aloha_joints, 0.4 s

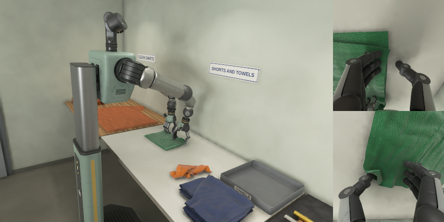R joints 70 7 -102 50 -63 4 15, 570 -34 27, -10 18 -98, -47 86 21, 69, tips 0 -44 145, 23 43 147, 0 43 147, -23 43 147. L joints 77 13 -118 57 -57 5 -41, 604 144 25, 1 0 -100, 100 0 1, 32, tips 0 26 145, 23 -24 147, 0 -24 146, -23 -24 147. Torso joints 864. Base. Camera -396 -1215 722, 55 78 -30, 83 -56 5
[1.346, 0.223, -2.066, 0.992, -0.987, 0.084, -0.721, 0.25, 0.000, 0.026, 0.145, 0.023, -0.024, 0.147, 0.000, -0.024, 0.146, -0.023, -0.024, 0.147, 1.214, 0.129, -1.773, 0.880, -1.100, 0.078, 0.259, 0.55, 0.000, -0.044, 0.145, 0.023, 0.043, 0.147, 0.000, 0.043, 0.147, -0.023, 0.043, 0.147, 0.864, 0.000, 0.000, 0.000]

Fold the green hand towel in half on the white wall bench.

[1.348, 0.238, -2.067, 1.004, -0.983, 0.081, -0.725, 0.26, 0.000, 0.026, 0.145, 0.023, -0.024, 0.147, 0.000, -0.025, 0.147, -0.023, -0.025, 0.147, 1.211, 0.129, -1.774, 0.877, -1.098, 0.080, 0.256, 0.56, 0.000, -0.045, 0.145, 0.023, 0.043, 0.147, 0.000, 0.043, 0.147, -0.023, 0.043, 0.147, 0.863, 0.000, 0.000, 0.000]
